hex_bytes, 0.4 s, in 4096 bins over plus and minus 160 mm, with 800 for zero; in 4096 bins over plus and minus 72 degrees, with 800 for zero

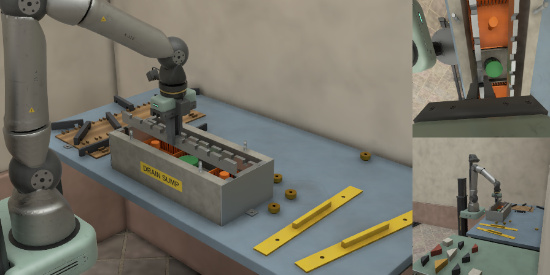R -91 641 1388, -2 100 2, 72 0 70, 10. Base. Camera 777, -1 42 91, 100 2 0

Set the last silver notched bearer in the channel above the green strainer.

8067F7841800800800FFF800800800
